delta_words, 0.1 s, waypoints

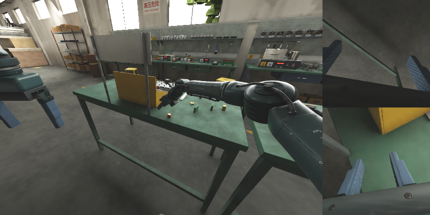R 5 325 579, -46 77 44, 68 -1 73, 44. L -326 173 221, 0 100 0, -100 0 0, 110. Base. Head 0 30. Camera 1233, 0 50 86, 100 0 0

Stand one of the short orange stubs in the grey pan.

R right 0 L right 1
